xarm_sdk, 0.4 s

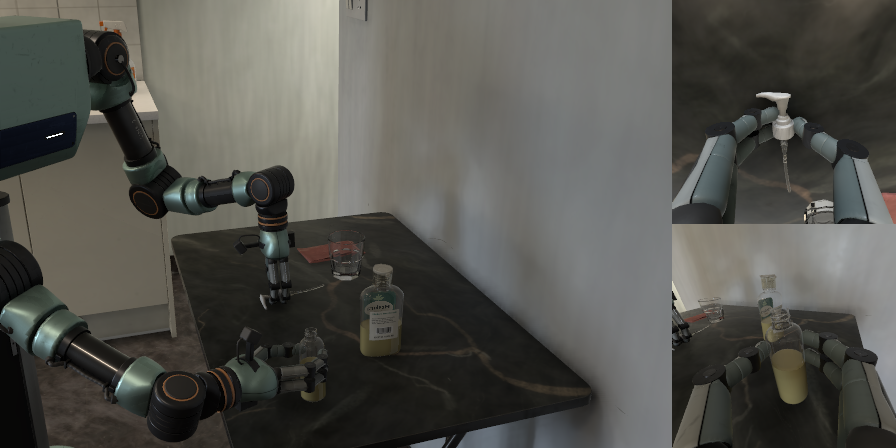R 651 30 838, 34 94 -9, 94 -34 0, 33, tips 0 -23 145, 12 26 146, -12 29 146. L 421 315 761, 4 -3 -100, -70 72 -5, 15, tips 0 17 144, 12 -13 146, -12 -16 146. Camera 1106 -795 1427, -41 83 -36, 90 45 1
right.set_servo_cartesian([650.6, 29.5, 838.5, 178.6, -84.8, 71.5])
right.set_gripper_position(225)
right.move_thumb(0.0, -23.2, 144.6)
right.move_index(11.5, 25.9, 146.2)
right.move_middle(-11.5, 28.6, 145.9)
left.set_servo_cartesian([420.7, 315.1, 761.5, -177.3, 0.6, -135.7])
left.set_gripper_position(99)
left.move_thumb(0.0, 17.1, 144.3)
left.move_index(11.5, -12.8, 145.5)
left.move_middle(-11.5, -16.5, 146.2)

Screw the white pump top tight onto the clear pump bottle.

right.set_servo_cartesian([651.4, 32.0, 838.9, 179.2, -84.8, 70.4])
right.set_gripper_position(124)
right.move_thumb(0.0, 2.5, 133.7)
right.move_index(11.5, 4.0, 139.3)
right.move_middle(-11.5, 8.2, 140.2)
left.set_servo_cartesian([425.6, 310.2, 788.2, -175.3, 0.1, -134.7])
left.set_gripper_position(0)
left.move_thumb(0.0, -1.0, 137.3)
left.move_index(11.5, -0.2, 140.5)
left.move_middle(-11.5, -2.3, 141.0)
